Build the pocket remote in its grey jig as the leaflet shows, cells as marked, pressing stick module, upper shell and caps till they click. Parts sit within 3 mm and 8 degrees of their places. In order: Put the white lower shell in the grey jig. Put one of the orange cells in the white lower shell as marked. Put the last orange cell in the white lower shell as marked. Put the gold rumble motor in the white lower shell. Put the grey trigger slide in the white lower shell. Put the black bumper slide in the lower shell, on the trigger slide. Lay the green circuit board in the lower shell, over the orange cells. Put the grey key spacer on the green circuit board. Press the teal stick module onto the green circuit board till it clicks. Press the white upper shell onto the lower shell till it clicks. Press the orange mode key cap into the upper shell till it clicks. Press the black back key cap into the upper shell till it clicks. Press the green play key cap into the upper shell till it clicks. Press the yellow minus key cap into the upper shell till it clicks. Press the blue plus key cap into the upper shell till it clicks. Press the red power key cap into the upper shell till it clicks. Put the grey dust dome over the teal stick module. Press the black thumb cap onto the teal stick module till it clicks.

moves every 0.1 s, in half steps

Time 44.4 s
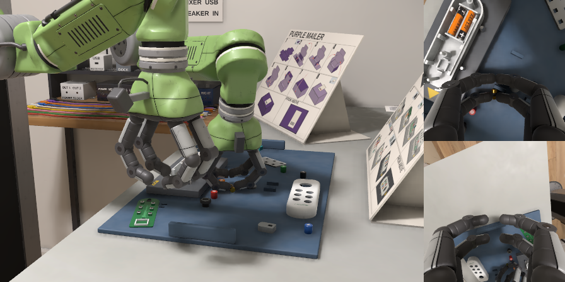C515 R482556408500600500416500554016t518484631i518516631m482516631r482484630e419514448 L505579474495595532599500516000t518508630i518495630m482490631r482511631e460516514

L498472501
L493456503500504500500
L466450516500520500500
L437454530500536500500
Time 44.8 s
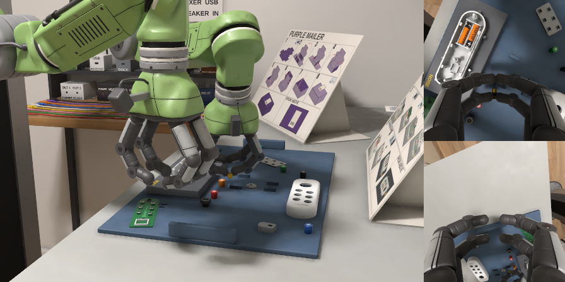C515 R482556408500600500416500554016t518484631i518516631m482516631r482484630e419514448 L504573474496595532599500513000t518508630i518495630m482490631r482511631e457514516

L418468538500546500500
L416484537503548501500
L436502528503536501500
Re502502499 L460514519503524501500e471498529
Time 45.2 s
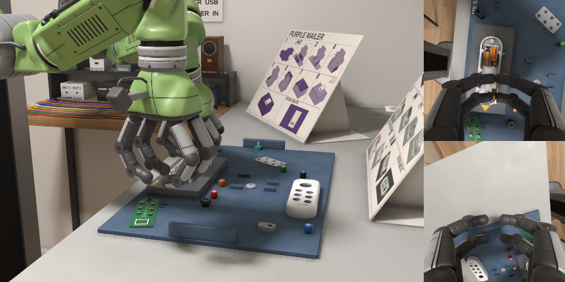C515 R482556408500600500416500554016t518484631i518516631m482516631r482484630e420514448 L488567481507595531598499481000t518508630i518495630m482490631r482511631e443515528

L482516508
L493510503501504502500
L496504502
L497500504
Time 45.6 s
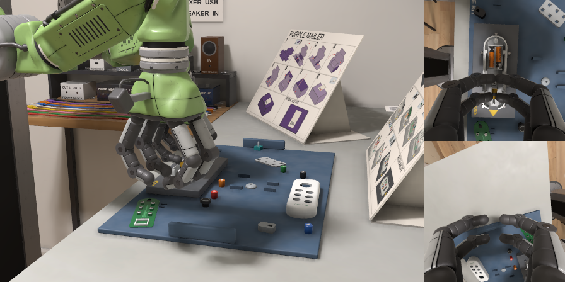C515 R483556408500600500416500554016t518484631i518516631m482516631r482484630e420514448 L485570482509595531596500473000t518508630i518495630m482490632r482511631e441515530

hold
hold
hold
hold
hold
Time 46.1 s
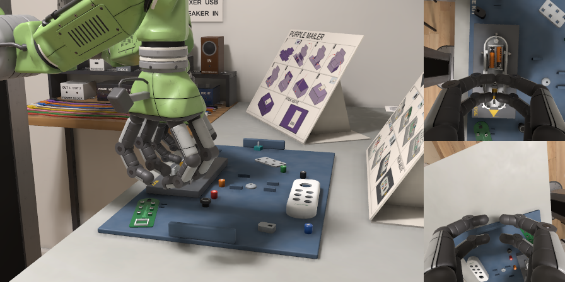C515 R482556408500600500416500554016t518484631i518516631m482516631r482484630e420514448 L485570483509595531596500473000t518508630i518495630m482490632r482511631e441515530

L499504503
L498510501500498500500
L498512501
L499510503
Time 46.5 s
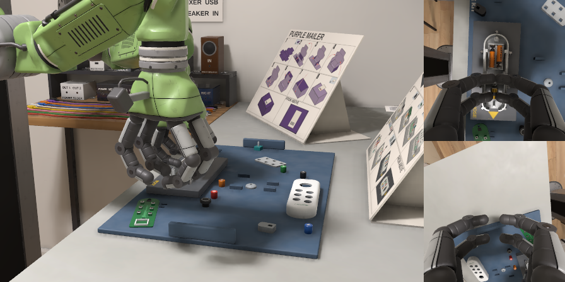C515 R482556408500600500416500554016t518484631i518516631m482516631r482484630e420514448 L485572482508595531597500474000t518508630i518495630m482490632r482511631e441516530

L499508503
L499506503
hold
hold
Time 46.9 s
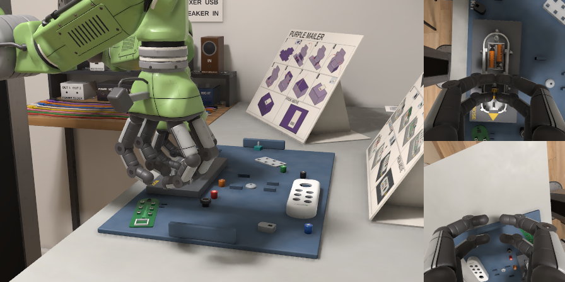C515 R482556408500600500416500554016t518484631i518516631m482516631r482484630e420514448 L485573483508595531597500474000t518508630i518495630m482490631r482511631e441517530

R510498507500512500500t500498500i500502500m500502500r500498501 Li500501499m500504498r500496498
R524500513500528500500 L499498503t500502500i500497500m500500498r500499499
R545506521500548500500r500498500 L499496503t500506500i500493500m500496499r500503499
R563512530500566500500 L498494501t500506501i500492501m500495500r500504500
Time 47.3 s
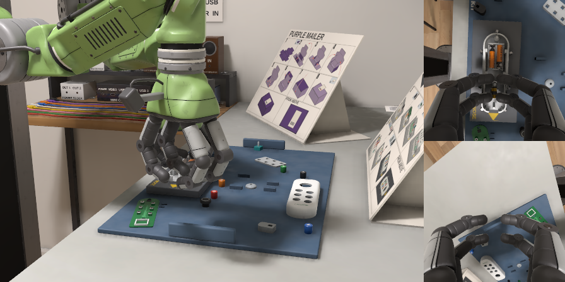C515 R488557410499600500429499570020t518482631i518518631m482518631r482483631e424516447 L485573483508595531597500474002t518510630i518492630m482490630r482511630e441516530

R573520534499578498500 L498488501m500496500r500504500
R577528537499586498500 L500482504r500502500
R579534538499588498500 L507476521498496501500t500501500
R579538538499588498500 L519470540496494500500i500499500
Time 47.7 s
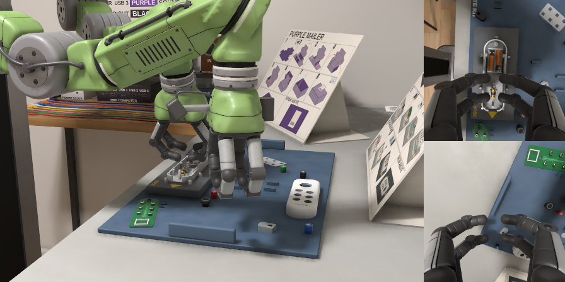C515 R507565419499600500491500600020t518482631i518518631m482518631r482482630e436521446 L486568485508595530597500476012t518514631i518486631m482486630r482514630e441515531

R574540536498584496500 L533468566492490502500
R566540533498574496500 L545472587490488502500
R549534526500556496500 L552474602488486503500
R532526516500536496500 L555474609488484503500
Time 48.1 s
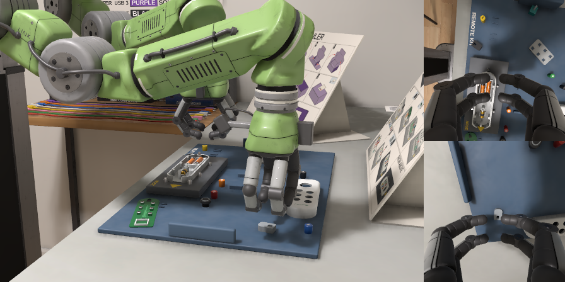C515 R519572424499600500536500593020t518482631i518518631m482518631r482482630e447523446 L495563501504597523599500483013t518515631i518486631m482486630r482514630e439514542

R515516508499518498500 L556476611489484501500
R504508505499506498500 L556478611489484501500
R501502502501502497500 L559478612489484501500e511504524
R497500499 L559482612489484501500e520510519
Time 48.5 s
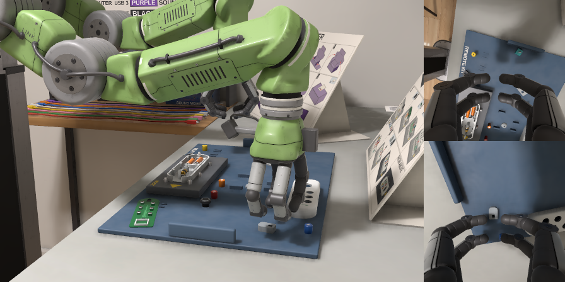C515 R521575425500600500544500590020t518482631i518518631m482518631r482482630e448523447 L509558527500599513600500497013t518515631i518486631m482486630r482514630e439513549

Re500498500 L560484613488484499500e528508518
L559484612488484499500
L552488602490486498500
R498500501 L543496588490488498500
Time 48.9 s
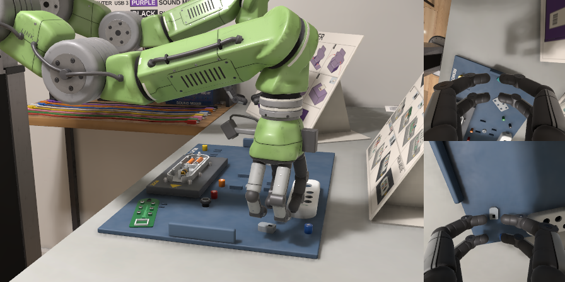C515 R521575425500600500544500590020t518482631i518518631m482518631r482482630e448523446 L520556549499600503600500508013t518515631i518485631m482486630r482514630e446514553

L532498564493490499500
L520502544497494499500
L510502522499498498500
L504502509
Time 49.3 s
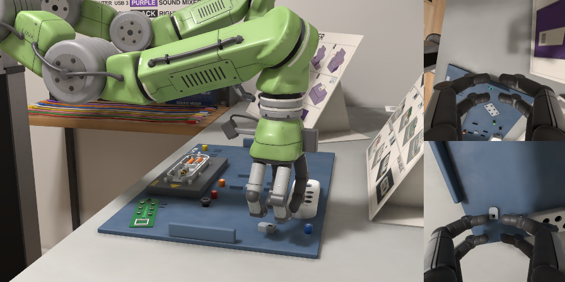C515 R521575425500600500544500590020t518482631i518518631m482518631r482482630e448523446 L525556557499600500599501512013t518515631i518485631m482486630r482515630e450514556

hold
L498500501
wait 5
L497498499
L496498497
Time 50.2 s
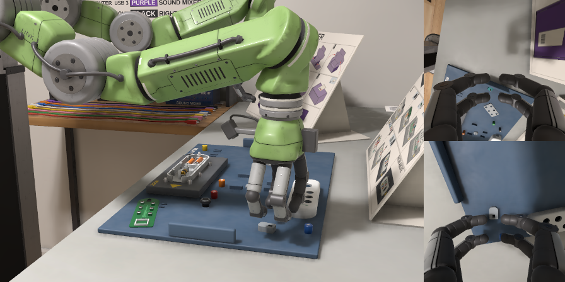C515 R521575425500600500544500590020t518482631i518518631m482518631r482482630e448523446 L525556558500600500599500512013t518515631i518485631m482486630r482515630e450514556

hold
hold
hold
R500512500
R500526500
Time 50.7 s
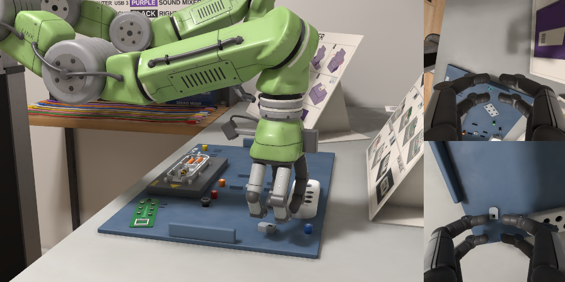C515 R521575425500600500544500590020t518482631i518518631m482518631r482482630e448523446 L525556557500600500599500512013t518515631i518485631m482486630r482515630e450514556

R498526501
R498516501
R498510501
R497506499
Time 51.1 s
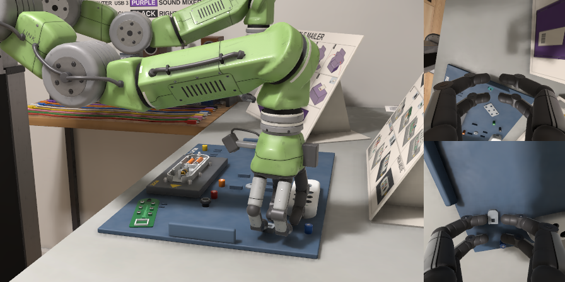C515 R522580425500600500544500590020t518482631i518518631m482518631r482482630e448524447 L525556557500600500599500512013t518515631i518485631m482486630r482515630e450514556

hold
hold
hold
R498500501t500506500i500495500m500495500r500505500
hold
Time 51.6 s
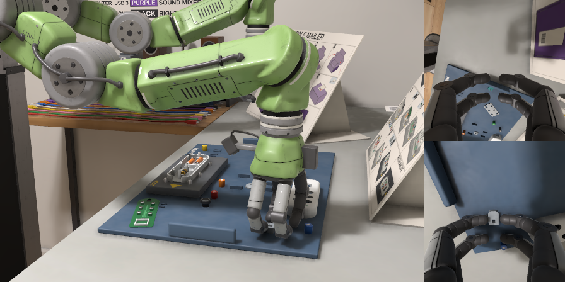C515 R522581425500600500544500590015t518485631i518516631m482516631r482484631e448525447 L525556557500600500599500512013t518515631i518485631m482486630r482515630e450514556

R498500501t500505500i500495500m500495500r500505500
Rt500499500i500499500m500495500r500505500
Rm500495500r500505500
Ri500500499m500495500r500505500
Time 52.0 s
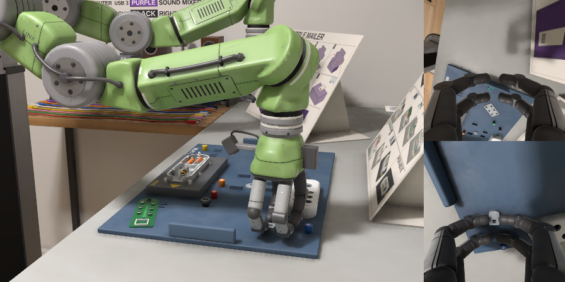C515 R522581425500600500544500590013t518485631i518515631m482510631r482490631e448525447 L525556557500600500599500512013t518515631i518485631m482486630r482515630e450514556

Rm500495500r500505500
Rm500495500r500505500
Rt500502499i500497499m500498498r500502499
Rt500504498i500494498m500496497r500504497
R498494501m500496496
